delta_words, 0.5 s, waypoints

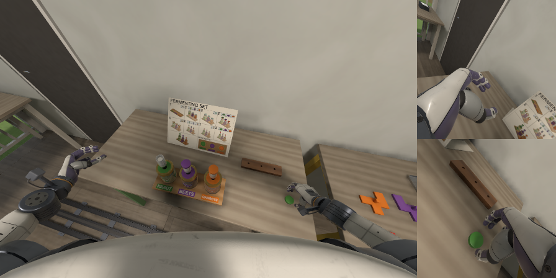R 420 719 196, 0 100 2, -4 -2 100, 56, tips 15 11 124, 24 82 125, 6 82 125, -10 40 66, -22 39 59. L -461 495 312, 56 34 75, 80 0 -60, 45, tips 15 -17 125, 23 -77 125, 6 -76 125, -10 -40 66, -22 -39 60. Base. Head 0 52. Camera 769, 0 79 62, 100 0 0

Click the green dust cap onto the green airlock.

R left 2 down 37 near 1 open 1t500500500i500501500m500501500r500500500l500500499 L right 0t500500500i500500500m500500500r500500501l500500500 B500500500
